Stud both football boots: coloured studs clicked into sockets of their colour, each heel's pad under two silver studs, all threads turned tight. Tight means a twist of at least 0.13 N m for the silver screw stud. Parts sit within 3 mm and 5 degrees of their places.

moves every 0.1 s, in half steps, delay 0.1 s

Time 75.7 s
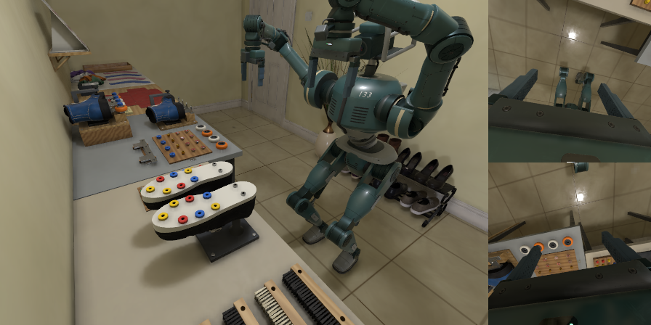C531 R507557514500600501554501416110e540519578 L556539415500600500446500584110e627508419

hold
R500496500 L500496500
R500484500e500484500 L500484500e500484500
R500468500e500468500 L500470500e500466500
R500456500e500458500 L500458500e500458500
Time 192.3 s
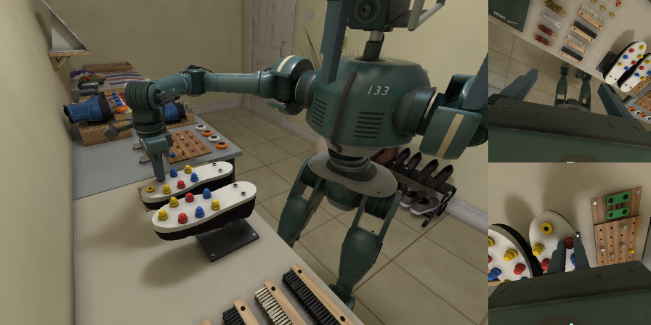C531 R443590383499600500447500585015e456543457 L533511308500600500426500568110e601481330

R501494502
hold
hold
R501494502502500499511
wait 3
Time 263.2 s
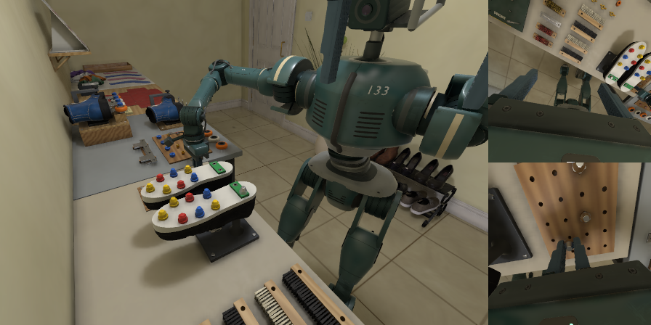C531 R458617430500600500442500582016e476543501 L533511308500600500426500568110e601481330

R507422490500462500500
R512422483500462500500
R515426476500464500500
R519430468500464500500
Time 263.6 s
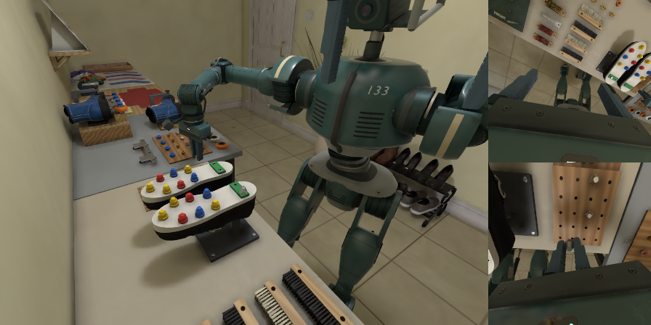C531 R460597427500600500420500560016e475543500 L533511308500600500426500568110e601481330

R524434462502464499500
R529442453502464499500
R533450447500464500500e462490446 Le499500498
R537458442499464498500
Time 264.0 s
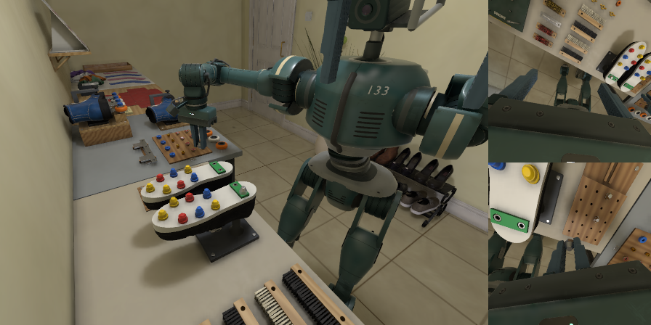C531 R466583418500600500406500535016e468542490 L533511308500600500426500568110e601481330

R538466438499464498500
R540478434500464500500
R539484433500464500500
R541490431500464500500
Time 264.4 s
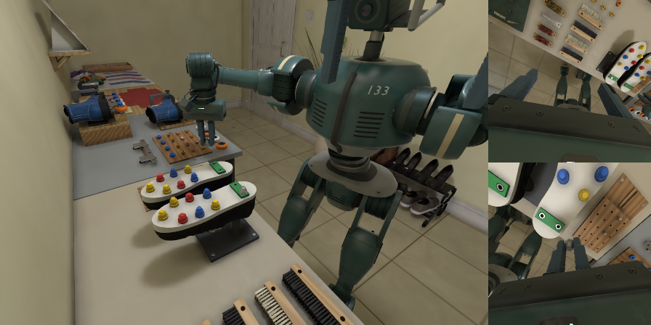C531 R474577404500600500400500508016e460540473 L533511308500600500426500568110e601481330

R544496432499464498500
R544504432499464498500
R542508433500464500500
R540512434498464501500e494498422
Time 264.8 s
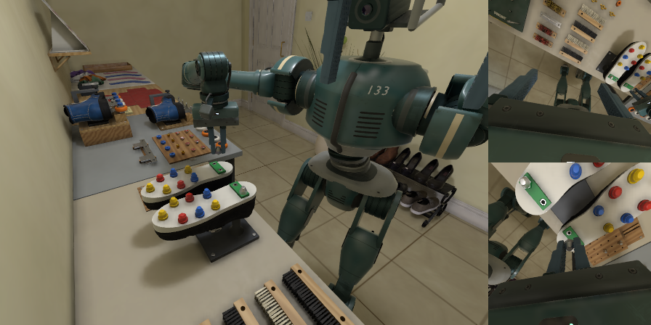C531 R484576389500600501402500480016e456539454 L533511308500600500426500568110e601481330

R537516439497464500500e500500430
R530516450499464498500e501504444
R522516463500464500500e501504459
R513512478498464501500
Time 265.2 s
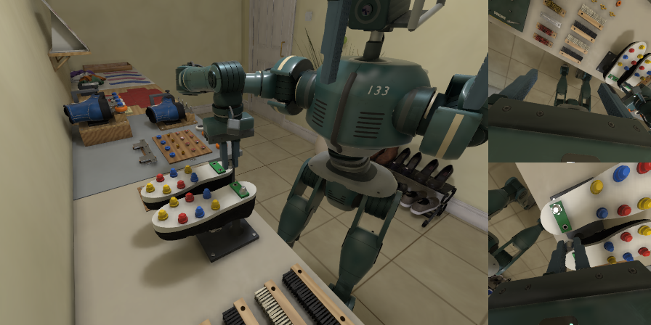C531 R492579377500600500411500454016e456539441 L533511308500600500426500568110e601481330

R507508490500458500500
R502506496499434498500
R500504497499408498500
R500504500498396501500
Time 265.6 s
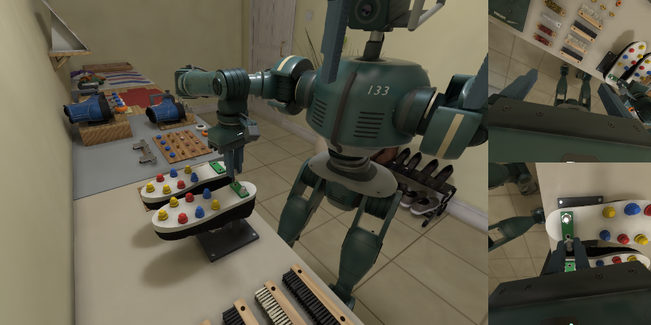C531 R493581374500600500439500421016e457541439 L533511308500600500426500568110e601481330

R500504500498392501500
R500504500500392500500e500500500
R500504500500392500500
R500504500499392498500
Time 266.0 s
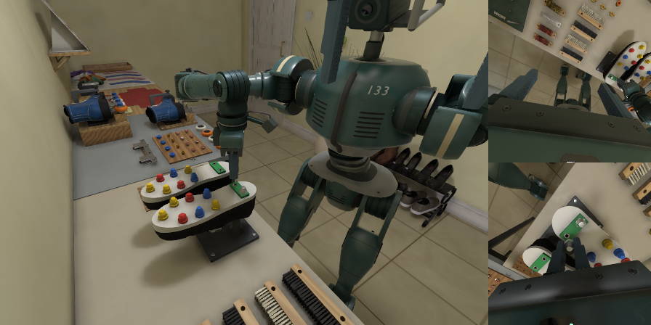C531 R493582374500600500516500401016e457542439 L533511308500600500426500568110e601481330

R500504500500392500500
R498504501498394501500
R500504500500402500500
R500502500500436500500
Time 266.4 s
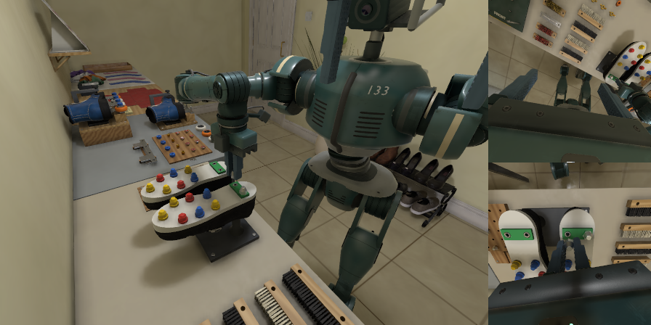C531 R493583374500600500583500444016e457545438 L533511308500600500426500568110e601481330

R500500500
hold
hold
R502504506
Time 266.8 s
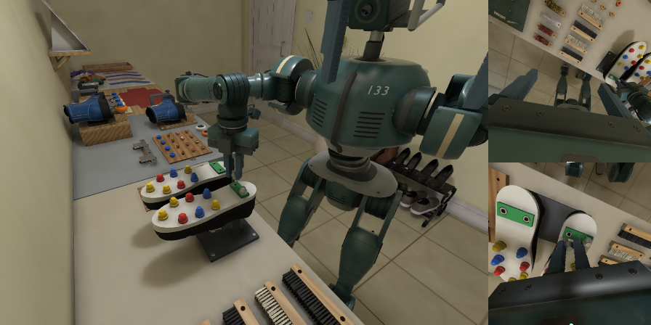C531 R493583374500600500592500460016e457545438 L533511308500600500426500568110e601481330

R503510510
R502520506
R501526502
R500522500
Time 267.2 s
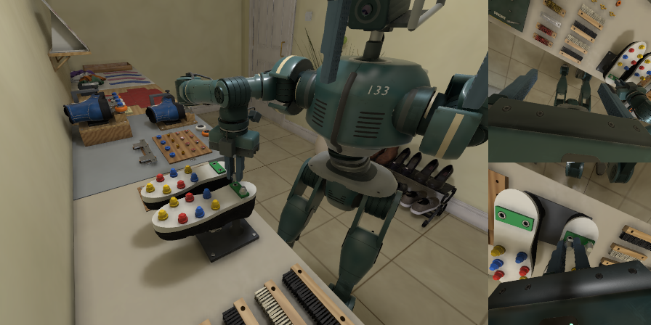C531 R493587376500600500592500460016e457547440 L533511308500600500426500568110e601481330

R500514500
R500508500
R500508500500506500500
R500504500502544499500
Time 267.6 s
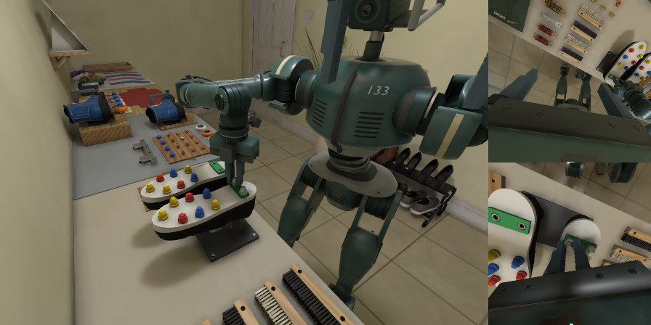C531 R494589376500600500591500458016e457548440 L533511308500600500426500568110e601481330

R500504500502586499500e500494500
R500504500500602500500
R500504500500608500500
R500504500502608499500
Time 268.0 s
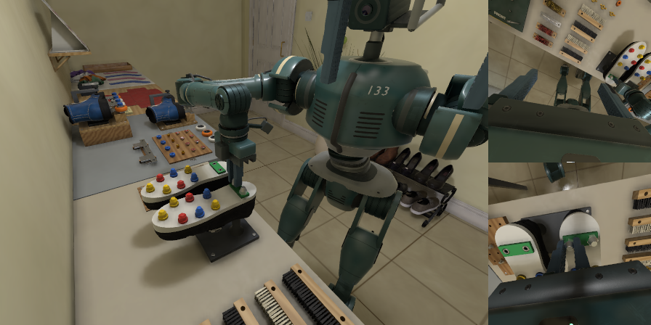C531 R494589376500600500541500409016e456547440 L533511308500600500426500568110e601481330

R500504500502608499500
R500504500502608499500
R499504498502608499500
R499504498503608500500
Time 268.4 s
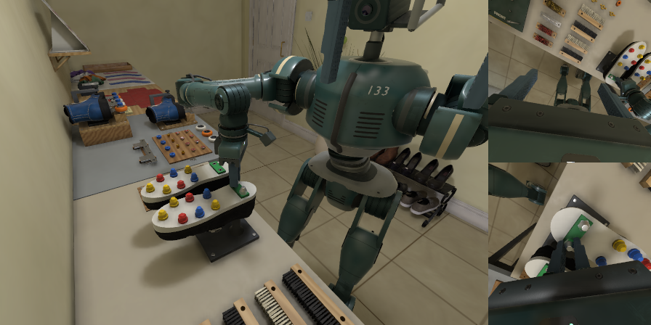C531 R494589376500600500472500404016e456547440 L533511308500600500426500568110e601481330

R499504498503606500500e498494501
R499504498502606499500
R499504498500608500500
R499504498503610500500
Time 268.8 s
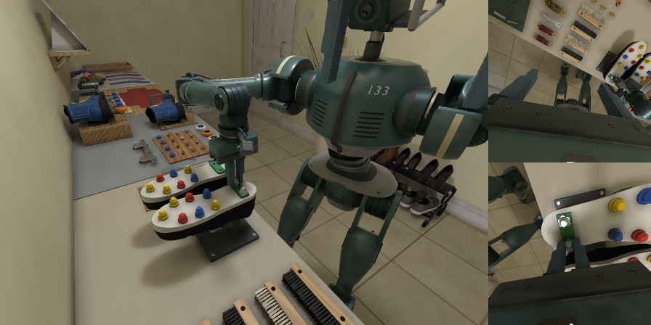C531 R494589376500600500407500463016e456546441 L533511308500600500426500568110e601481330

R499504498503608500500
R499504498501608502500
R499504498500608500500
R499504498500608500500
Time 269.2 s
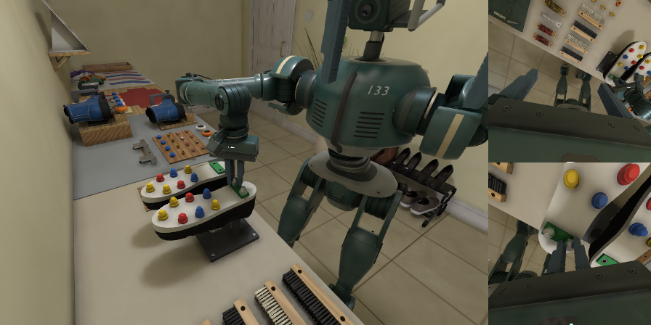C531 R494589376500600500409500542016e456546441 L533511308500600500426500568110e601481330

R499504498503606500500e498494501
R499504498503608500500
R499504498501608502500
R499504498500608500500
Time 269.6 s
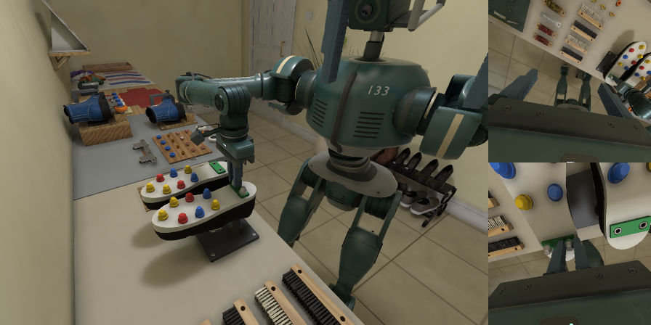C531 R494589376500600500459500591016e456545441 L533511308500600500426500568110e601481330

R497504500502608499500
R497504500503608500500
R497504500503600500500
R497498500501562502500
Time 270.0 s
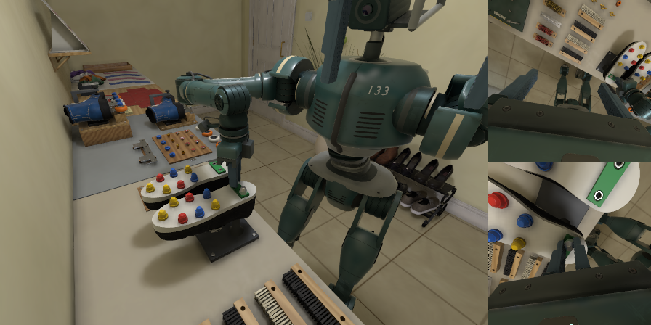C531 R494589376500600500545500589016e456545441 L533511308500600500426500568110e601481330

R497494500500522500500
hold
hold
R497494500501500502510
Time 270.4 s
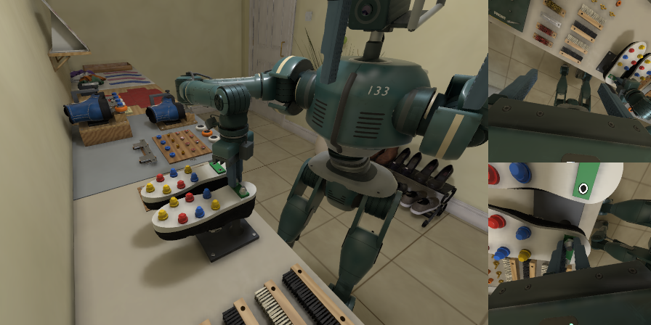C531 R494589376501600500553500585016e456545441 L533511308500600500426500568110e601481330

hold
R500496500
hold
R502500499500494500500
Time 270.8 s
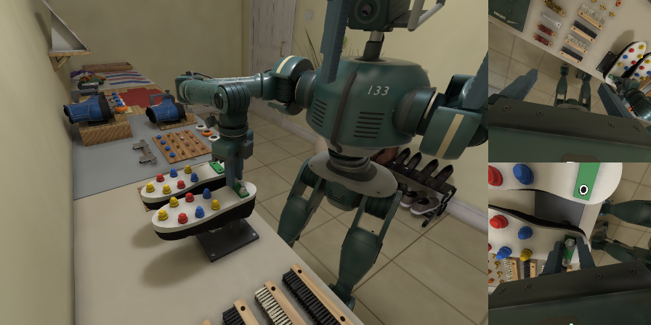C531 R493589376500600500553500585026e456545441 L533511308500600500426500568110e601481330

R502502499500456500500
R500502500499416498500e500498503
R501502502499398498500
R501502502500394500500
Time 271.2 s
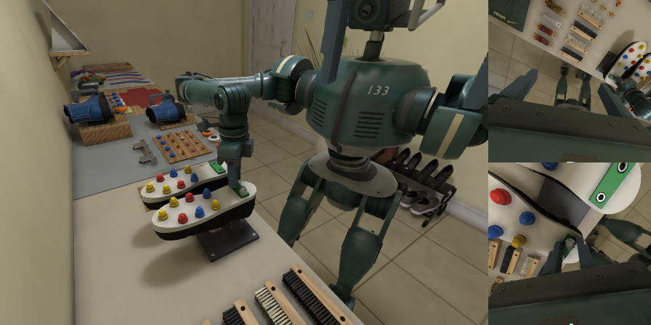C531 R493589376500600500503500600026e456545441 L533511308500600500426500568110e601480330

R500502500498394501500
R500500500497394500500
R500500500499394498500
R500500500500396500500e500498497
